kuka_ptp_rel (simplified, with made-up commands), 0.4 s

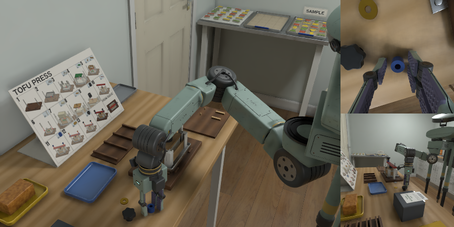R joints 36 103 -86 121 -77 87 108, 594 180 20, 0 0 -100, -39 -92 0, 36. Torso joints 600. Base. Camera 235 795 802, 37 -76 -54, -89 -45 1

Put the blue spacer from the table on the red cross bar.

GRIP(10.0)
